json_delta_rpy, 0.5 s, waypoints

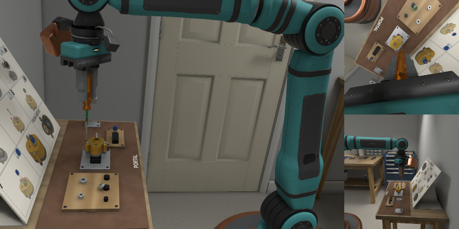R 693 12 175, -1 0 -100, 67 74 -1, 19. Camera 691 760 433, -24 -90 -36, -97 22 11

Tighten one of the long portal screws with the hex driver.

{"arm": {"position": {"x": 1.2, "y": 4.9, "z": 0.3}, "rotation": {"roll": 0.4, "pitch": -0.2, "yaw": 71.8}, "grip": 0.00}}
